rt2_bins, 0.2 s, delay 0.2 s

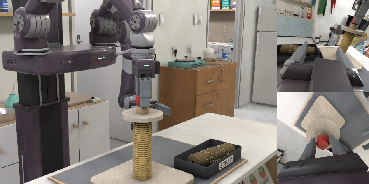R 553 -183 271, 0 1 -100, -75 67 0, 45. L 466 16 175, 92 -40 -1, -40 -92 1, 90. Base. Camera 1158 -997 508, -59 78 -20, 79 61 0

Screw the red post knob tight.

0 128 128 128 128 128 127 242 128 128 128 128 128 128 12 128 128 128
